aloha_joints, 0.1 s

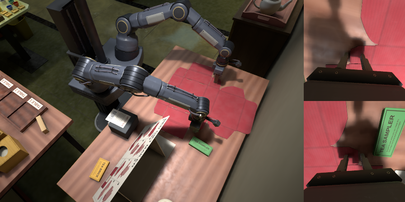R joints -2 69 4 55 -23 60 17, 638 -137 14, 0 7 -100, -2 -100 -7, 38. L joints 2 66 -8 53 -10 60 -1, 643 229 14, 0 -8 -100, -1 -100 8, 38. Torso joints 499. Base. Camera 688 -623 955, -30 47 -83, 89 45 -7
[0.032, 1.158, -0.135, 0.920, -0.172, 1.046, -0.012, 0.35, -0.029, 1.196, 0.074, 0.951, -0.407, 1.044, 0.289, 0.35, 0.499, 0.000, 0.000, 0.000]

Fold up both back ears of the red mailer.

[0.016, 1.159, -0.135, 0.928, -0.170, 1.045, 0.003, 0.35, -0.045, 1.203, 0.075, 0.948, -0.403, 1.045, 0.303, 0.34, 0.498, 0.000, 0.000, 0.000]
